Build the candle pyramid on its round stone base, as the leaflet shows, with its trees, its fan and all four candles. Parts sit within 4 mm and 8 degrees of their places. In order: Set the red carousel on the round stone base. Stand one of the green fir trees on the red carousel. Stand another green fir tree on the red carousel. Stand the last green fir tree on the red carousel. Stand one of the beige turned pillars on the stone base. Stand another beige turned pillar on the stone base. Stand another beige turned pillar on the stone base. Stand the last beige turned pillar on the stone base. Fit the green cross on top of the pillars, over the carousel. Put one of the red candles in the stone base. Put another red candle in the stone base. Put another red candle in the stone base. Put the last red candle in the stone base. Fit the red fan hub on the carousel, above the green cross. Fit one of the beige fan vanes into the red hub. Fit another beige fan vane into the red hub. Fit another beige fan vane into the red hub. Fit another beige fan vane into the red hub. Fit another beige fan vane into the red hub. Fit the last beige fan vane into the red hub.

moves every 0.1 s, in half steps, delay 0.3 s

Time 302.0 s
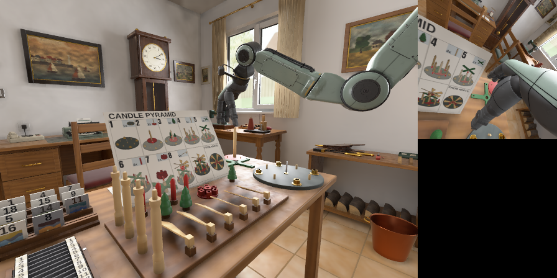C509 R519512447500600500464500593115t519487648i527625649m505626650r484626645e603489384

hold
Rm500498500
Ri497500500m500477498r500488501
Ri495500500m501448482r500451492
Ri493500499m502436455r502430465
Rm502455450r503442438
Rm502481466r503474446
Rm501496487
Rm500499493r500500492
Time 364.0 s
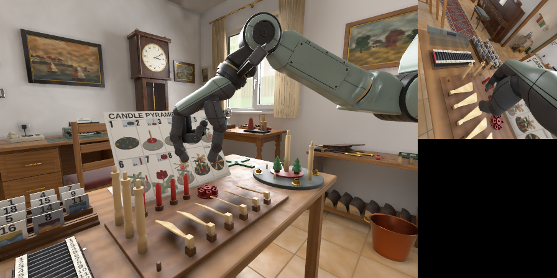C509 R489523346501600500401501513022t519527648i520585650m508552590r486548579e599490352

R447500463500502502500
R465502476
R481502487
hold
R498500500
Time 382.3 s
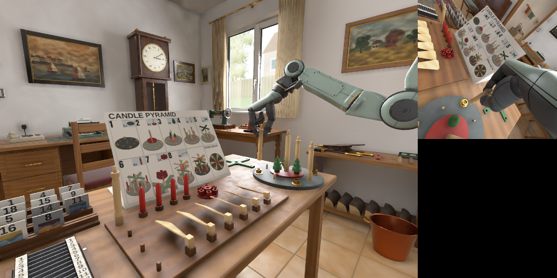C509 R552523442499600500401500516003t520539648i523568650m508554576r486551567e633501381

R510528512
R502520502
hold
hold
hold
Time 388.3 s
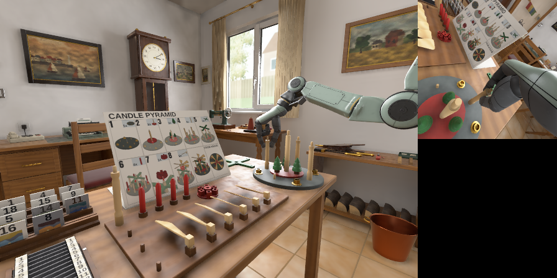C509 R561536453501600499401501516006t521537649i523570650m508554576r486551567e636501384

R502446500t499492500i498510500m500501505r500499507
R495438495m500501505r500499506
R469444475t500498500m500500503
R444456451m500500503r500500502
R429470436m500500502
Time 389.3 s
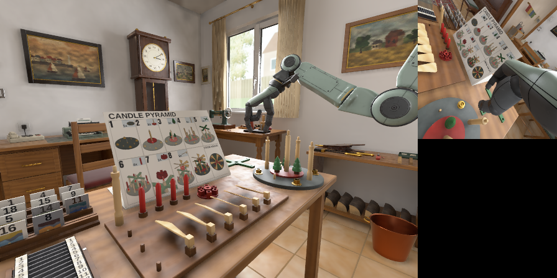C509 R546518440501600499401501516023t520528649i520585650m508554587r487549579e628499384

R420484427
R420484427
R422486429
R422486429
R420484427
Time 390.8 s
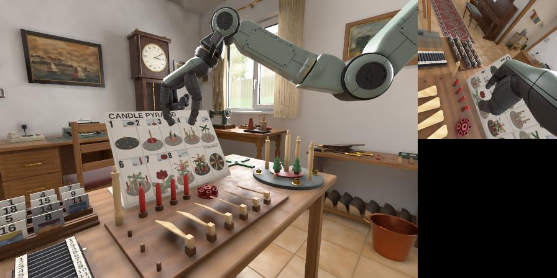C509 R479505380501600500401501516022t520528649i520585650m508553589r487548580e587481368

R425484432
R436486440500500502500
R449488454
R466492470
R479496486
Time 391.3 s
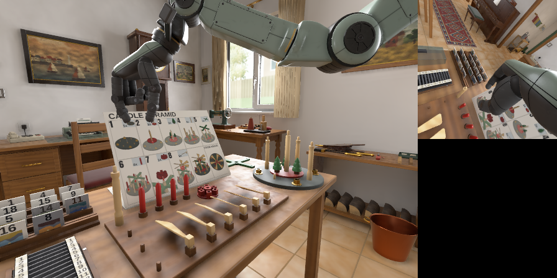C509 R455501359501600500401501515022t520528649i520585650m508553589r487548580e568461357

R491500496
hold
hold
hold
hold
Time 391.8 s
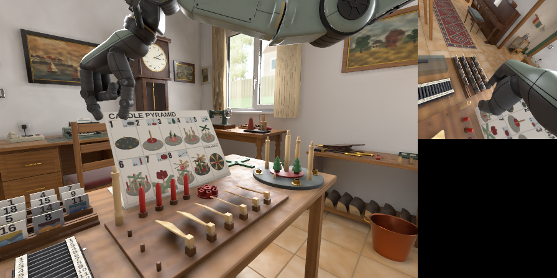C509 R448500353501600500401501516022t520528649i520585650m508553589r487548580e564453355

hold
R500498502
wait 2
R500500500
R500504500
R500516500e500516500
R500532500e500536500
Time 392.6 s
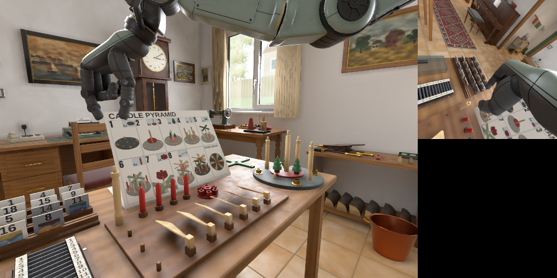C509 R448500353500600500401500516022t520528649i520585650m508553589r487548580e564454355

R500546500e500546500
R500554500e502548500
R500554500e502546500
R502546500e502544500
R500538500e500542500
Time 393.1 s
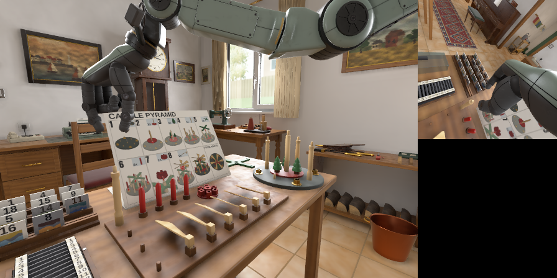C509 R448508353500600500401500516022t520528649i520585650m508553589r487548580e564460355

R500540500e500542500
R500540502e500542500
R500530502e500540500
R500516500e500526500
hold
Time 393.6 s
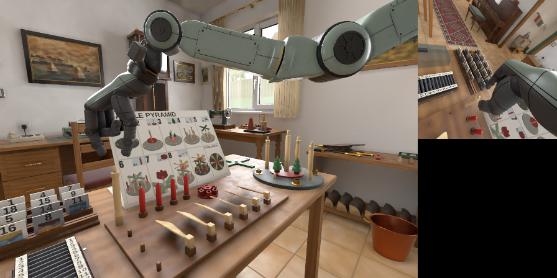C509 R448521353500600500401500516022t520528649i520585650m508553589r487548580e564472355

hold
R502500500
hold
hold
hold
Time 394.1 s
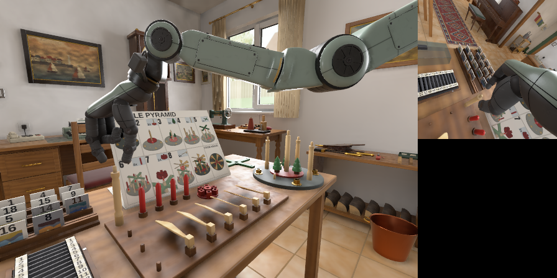C509 R448524353500600500401500516022t520528649i520585650m508553589r487548580e564478355

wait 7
R500518500t500501500i500497500
R502536500t500505500i501494500
R502550500t500505500i501493500
R500550500t500505500i501493500
R500540500t499504500i500493500
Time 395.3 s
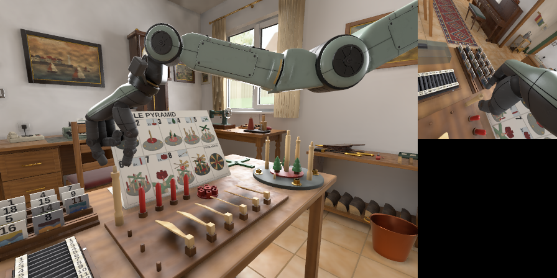C509 R448526353500600500401500516021t520528649i520584650m508553589r487548580e564478355

R500524500t499504500i500493500
R500510500t500504500i501493500
Rt500505500i501493500
Rt500505500i501493500
Rt500503499i500495498
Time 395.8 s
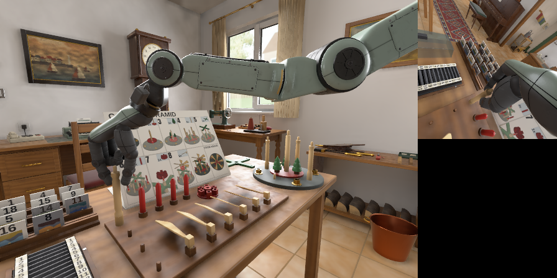C509 R448537353500600500401500516008t519536649i521572651m508553589r487548580e565479355

Rt501509497i502489496m500500498r500500498
Rt502517494i503484493m500500496r500500496
Rt502519494i503483493
Rt502519494i503482493m500500496r500500496
Rm500500496r500500497
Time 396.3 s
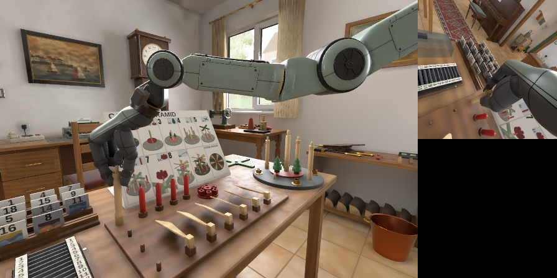C509 R448537353500600500401500516003t519538648i522567650m508553587r487548578e565479355

Rm500500496r500500497
Rt503518495m500500496r500501497
R502500500
R502490500m500500497r500501497
R500474500m500500497r500501497
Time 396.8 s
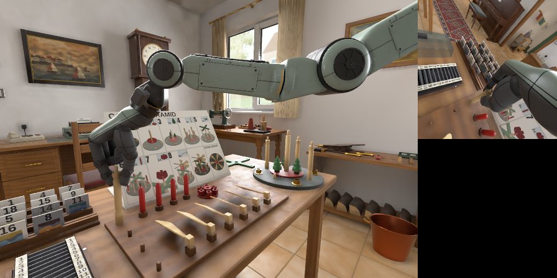C509 R448537353500600500401500516002t519539648i522567650m508553581r487549573e565479355

R500456500
R500442500m500501498r500501498
R509432506500502500500
R525420516
R543434527500504500500
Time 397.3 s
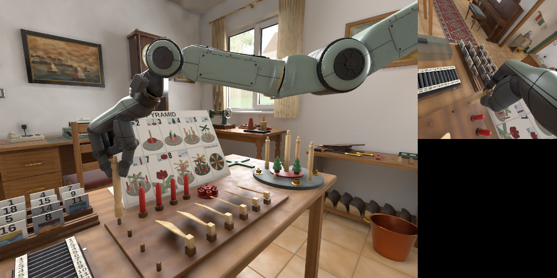C509 R448530353500600500401500516002t519539648i522568650m508553577r487550568e565479355

R560464538500506498500
R571488544500506498500
R579500553500506498500
R588506557502508498500
R594508560502508498500
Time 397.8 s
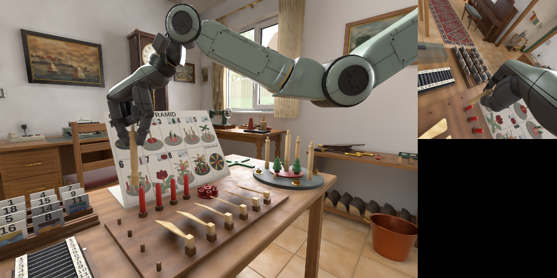C509 R461514360499600500402499520003t519539648i522568650m508554576r486551567e572490358

R596510560499508496500
R594510560499510496500
R592510561502510498500
R594512560502508498500
R594512560499508496500
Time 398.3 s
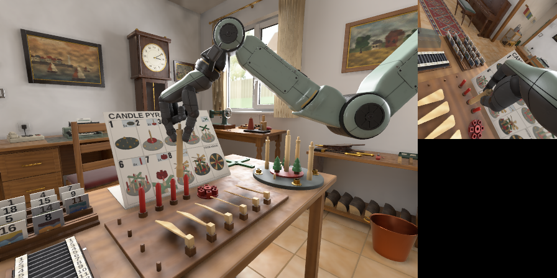C509 R483516374499600500404499527003t519539648i522568650m508554576r486551567e585504363

R594510560499508496500
R594510560500508498500
R594510560500508498500
R594510558501508496500
R592510561502510498500t504518494r500501500
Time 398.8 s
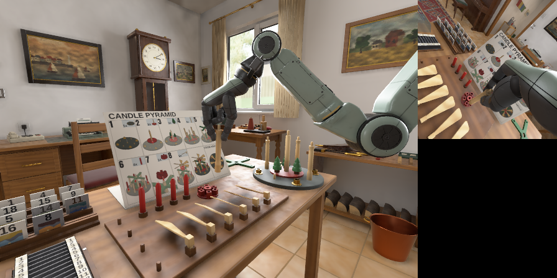C509 R512518392499600500406499535003t519539648i522568650m508554576r486551567e605518369

R592510561500510498500
R594510560500508498500
R594510560502508498500
R592512559502508498500
R590514557500508498500
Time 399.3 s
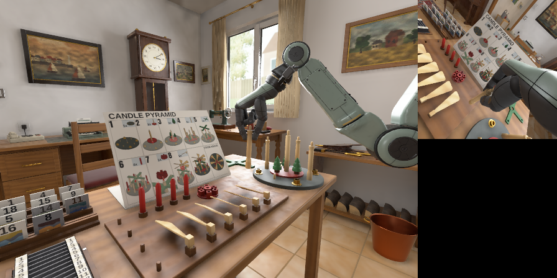C509 R535520406499600500409499542003t519539648i522568650m508554576r486552567e619523372

R571524546500508498500
R551534533
R526532518502502498500
R509526504
R500516500
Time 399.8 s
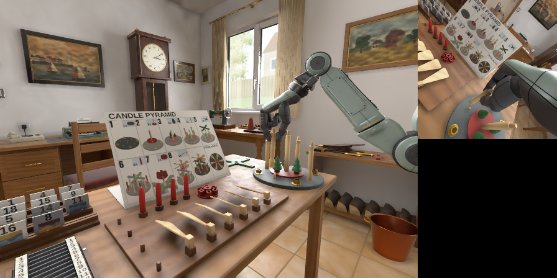C509 R558525420499600500412499548003t519539648i522568650m508554576r486552567e634527372

hold
hold
hold
hold
hold
hold
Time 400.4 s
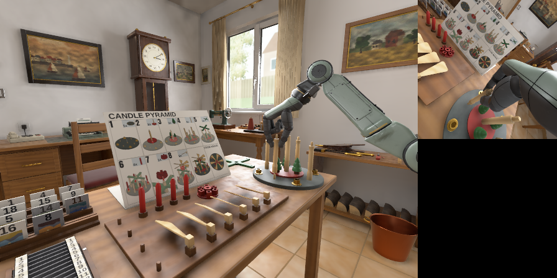C509 R560530421500600501413500548003t519539648i522568650m508554576r486552567e639529369

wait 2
R500500500498500500500
R500502500496500499500
R500506502
R500508502498500500500
R500510500
R500510500
R500510500
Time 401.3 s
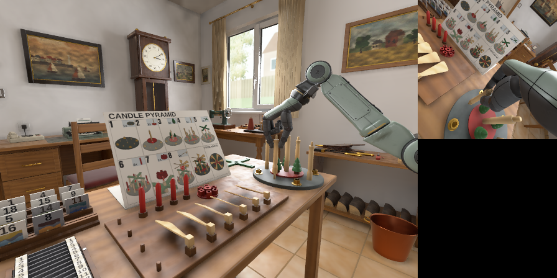C509 R560531421501600499413501548003t519539648i522568650m508554576r486552567e638528369

R500510500
R500510500
R500510500
R500510500
R500510500
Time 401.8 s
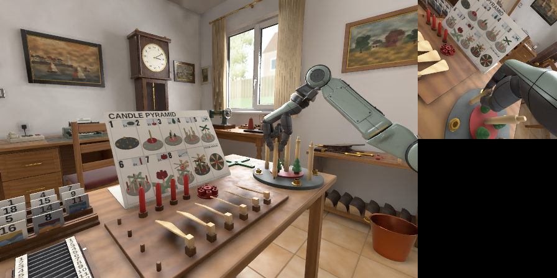C509 R560533421500600498413501548003t519539648i522568650m508554576r486552567e640529368

R500508500
R500508500
hold
hold
Rt504517495i503483494
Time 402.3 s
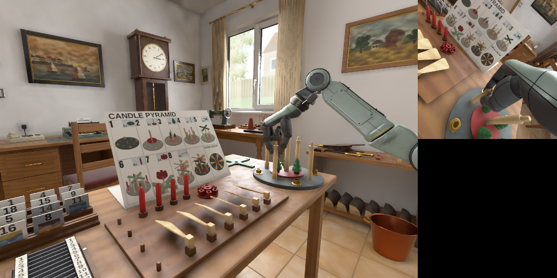C509 R560536421500600498413501548003t519539648i522568650m508554576r486552567e641529367

Rt503512497i501491497
Rt501493503i498514503m500500502r500499501
Rt500471504i498535503m500498505r500498505
Rt498457501i497553498m500499507r500497509
Rt499459497i499538496m499499510r500498510
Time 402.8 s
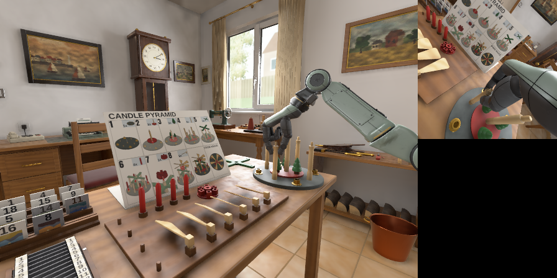C509 R560536421500600498413501548004t520539649i521570651m508554577r486552568e642529367

Rt500474495i500521495
Ri501508498m500500506
Ri501504499r500500501
Rm500500501r500500501
R500498500
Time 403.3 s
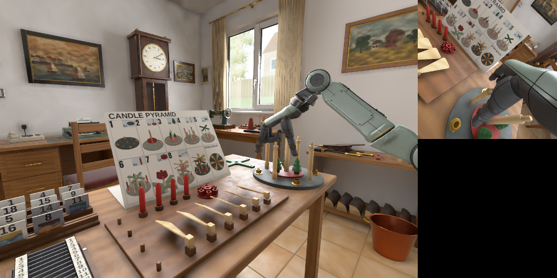C509 R560537421500600498413501548080t519489648i519623649m508552589r487549579e642529367

R500488500e500486500
R500472500e500470500
R500458500e498460500
R502448498e495458505
R500450500e495458505
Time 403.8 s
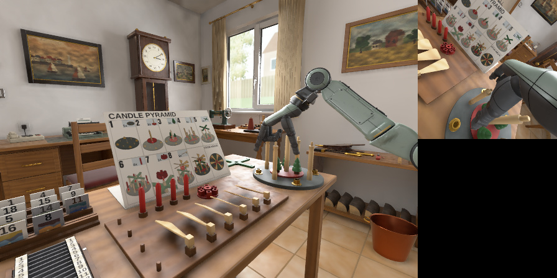C509 R560534421500600498413501548082t519487647i520625648m508552590r487549580e641528367

R500458500e498460500
R500464500e502460500
R500460500e500460500
R500460500e500460500
R500462500e500460500
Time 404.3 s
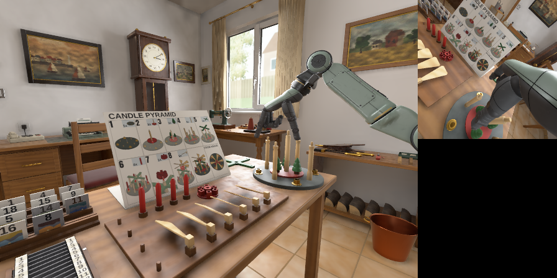C509 R560521421500600498413501548082t519487647i520625648m508552590r487549580e641515368

R500466500e504460497
R500476500e507464495
hold
hold
hold
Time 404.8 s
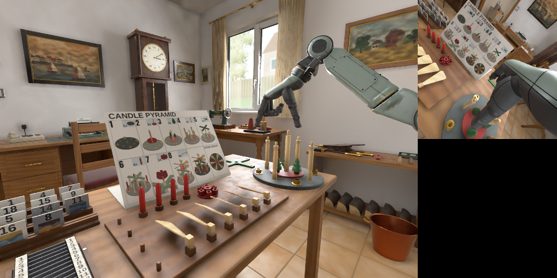C509 R560511421500600498413501548082t519487647i520625648m508552590r487549580e641506367

hold
hold
R495494519500504500500t500506501i500498500
R487490543500506500500t500510501i500495501
R476488571500508500500t500512501i500492501
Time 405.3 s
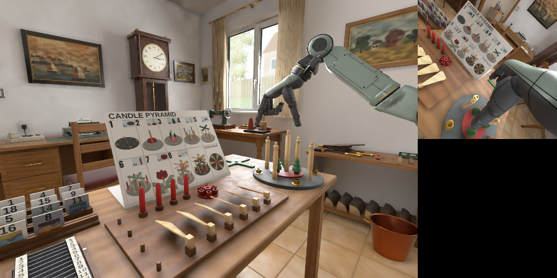C509 R560511421500600498413501548082t519487647i520625648m508552590r487549580e642504367

R468484591500512500500t500511500i500491501
R466482602502514500500t500511500i500490501
R466480604502514500500t500510500i500490500
R466480602502514502500t500509496i499490500
R466480602502514502500t500510489i499490495
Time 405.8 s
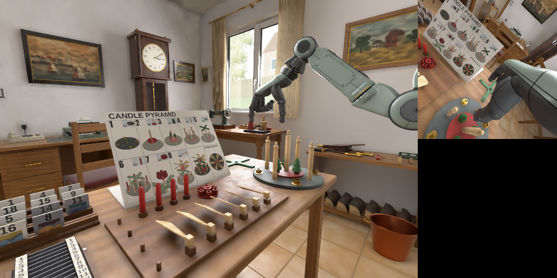C509 R554508438500600498417502555062t520502649i520614650m508552590r487549580e633501376

R466484604504514501500t501510484i500490489
R468492601504514501500i502490485
R471520589502512502500t502506491i503491486
R475546574502510502500t501507495i502491491
R481568554504508501500t501505497i500501501
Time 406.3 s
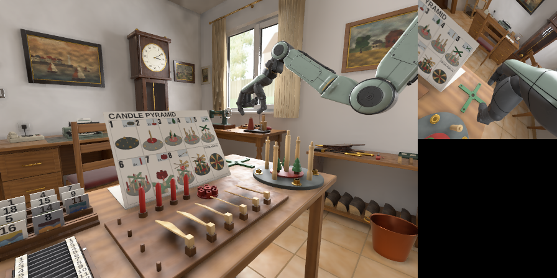C509 R545504467500600499424501565035t520520635i520596642m508552590r487549580e620492394

R487578541504506501500t501506498i500499502m500500498r500500498
R493582528t500498500i500498499m500501500r500499500
R493580519502502502500t500499500i501498497m500500501r500500501
R496580513t500501500i500499497m500500501r500500501
R496580509502502500500t500503500i500497499
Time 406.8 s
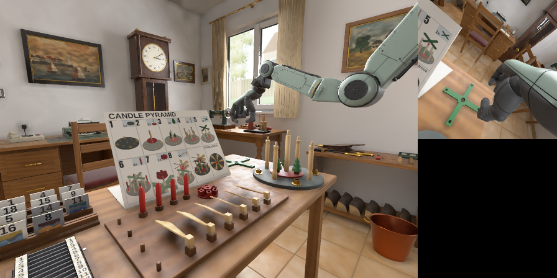C509 R540519483500600499429501571023t522528628i522589634m508552589r487549579e616487402

R497578505t500502499i500496499m500500499r500500499
R496576503t500505498i501492498m500500496r500500497
R498576502t500499500i500500501m501500500r501500500
R500572502502502502500t500502500i500498500m501500500r500500499
R500566500t500499501i500503501m500500502r500500502
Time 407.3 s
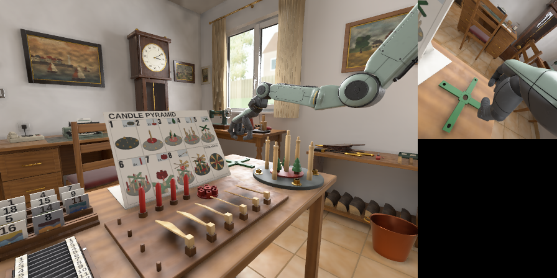C509 R539542487501600499430501572019t522529628i523582629m508553588r487548579e617487402

R500558498
R500546500r500500501
R500534500
R500520500
hold
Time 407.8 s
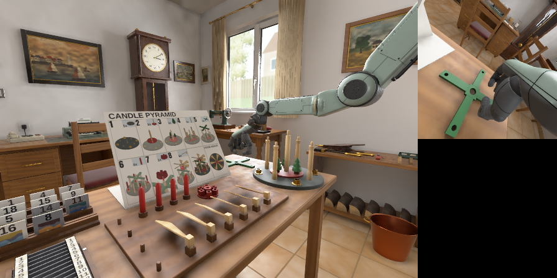C509 R539559488500600500431500572019t522530628i523583630m508552589r487548580e616486403

hold
hold
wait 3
R500514500
R502528500498498500500
R502530500
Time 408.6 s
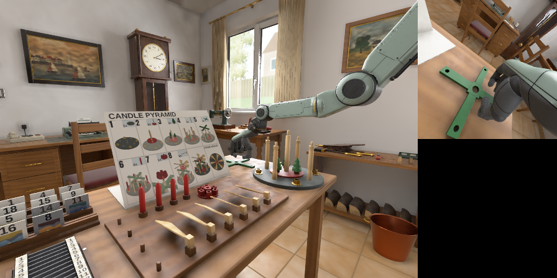C509 R539562488500600500431500572019t522530628i523584630m508553589r487548580e616486404

R500520500
R500510500
hold
Ri499500500
hold
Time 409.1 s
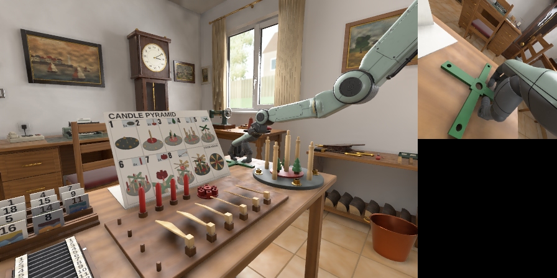C509 R539567488500600499430500572019t522530628i523584630m508553589r487548580e615484405

Rt500501500i500499500
Rt500505500i500496500
hold
Ri500496501
Ri500496501
Rt500501500i500496500
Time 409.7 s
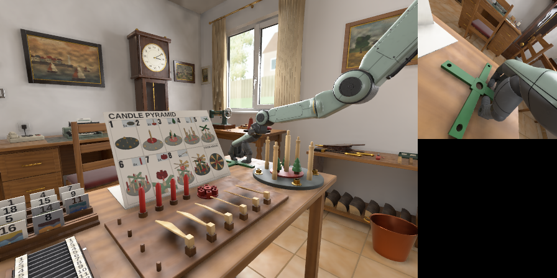C509 R539568488500600499430500572015t522532628i523581630m508553589r487548580e615484405

Rt500502500i501495500
Rt500503500i501495500
Rt500503500
Rt500501499i500498499
Rt501506497i501493497m500500497r500500497
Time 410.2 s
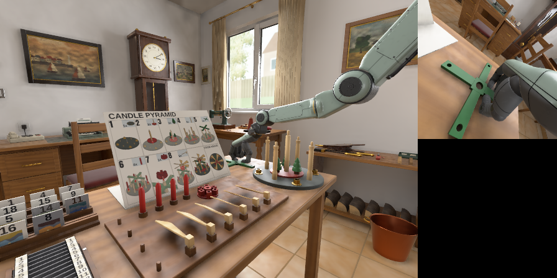C509 R539567488500600499430500572008t522536629i524574630m508552589r487548580e615484405

Rt501512494i502489494m500500496r500500496
Rt501513494i502488494
R500502500t501514495i502487494m500500496r500500496
Rm500500496
Rm500500496r500500497
Rt502514494i503486493m500500496r500501497
hold
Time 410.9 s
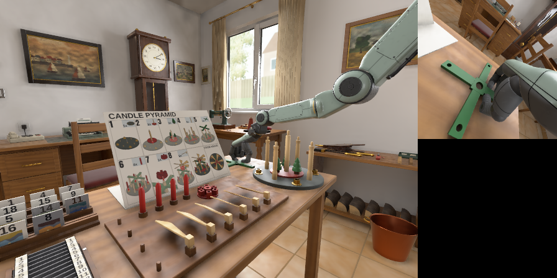C509 R539568487500600499430500572007t522537628i524573630m508553585r487548575e615484405

Rm500500497r500501497
Rm500501497r500501497
hold
R500498500
R500482500m500501499r499502499
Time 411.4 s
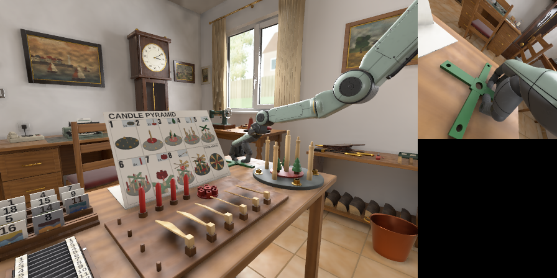C509 R539568488500600500430500572006t523538628i525573630m508553579r487549571e615484405

R500460500
R500428500
R500404498
R500394500
R502394498
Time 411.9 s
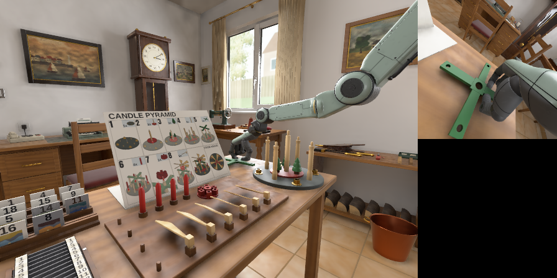C509 R539563488500600500430500572007t523538628i525573630m508554576r486552568e616485404

R510396490
R521398480
R534412463
R548428449498502500500
R562450436
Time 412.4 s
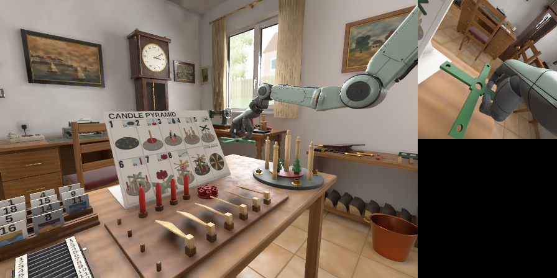C509 R540536486499600500430500572007t523538628i525573630m508555576r486552568e618488401

R569466431
R572478426496502499500
R574484424
R575488421496502501500
R575490421
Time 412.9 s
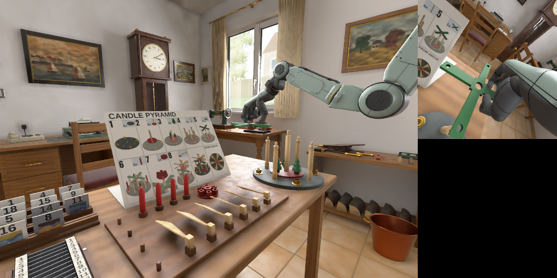C509 R555518470499600500431499573007t523538628i525573630m508555576r486552568e630497387

R574490424498502498500
R570494426498502498500
R556508441
R541522458
R523526480
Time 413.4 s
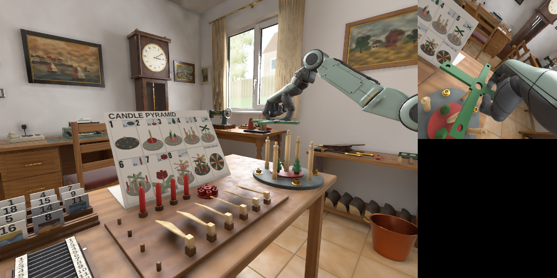C509 R573514450497600499433499574007t523538628i525573630m508555576r486552568e642503373

R507524495498500500500
R500516500
R500506500498500498500
hold
hold
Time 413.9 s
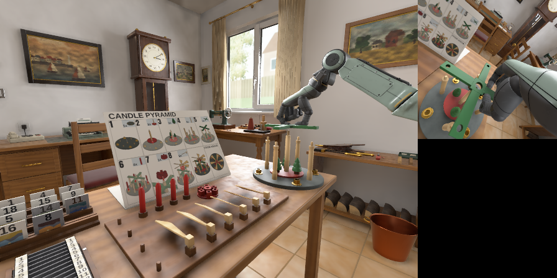C509 R582519440497600498433499574007t523538628i525573630m508555576r486552568e651505361

hold
R498512500502502502500
R498524500504504501500
R500526498
R502522500502502500500
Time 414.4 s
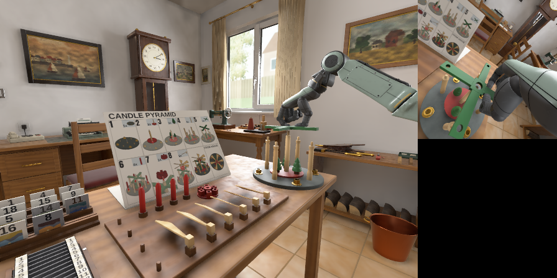C509 R582520440498600498433500575007t523538628i525573630m508555576r486552568e651505360

R502518502
R500516500500502502500
R500512500
R500510500
hold
